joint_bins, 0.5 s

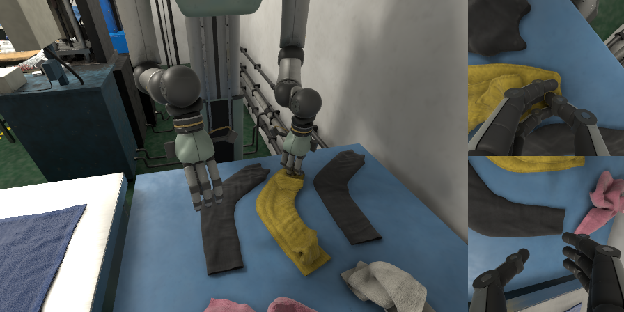R joints 1 2 -14 110 -9 -89 14, 524 -126 982, 37 6 -93, 92 14 37, 50, tips 0 -35 145, 23 32 146, 0 33 147, -23 33 146. L joints -11 7 -23 105 39 -94 -68, 368 171 859, 0 0 -100, -61 79 0, 0, tips 0 7 145, 23 7 142, 0 -10 147, -23 7 141. Torso joints 936. Base. Camera 898 -130 1378, -77 15 -62, 21 98 -2

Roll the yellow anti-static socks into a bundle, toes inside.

128 128 128 128 128 128 128 101 128 128 128 128 128 128 128 128 128 128 128 128 135 138 115 133 130 117 141 0 128 128 128 128 128 128 128 128 128 128 128 128 128 128 128 128
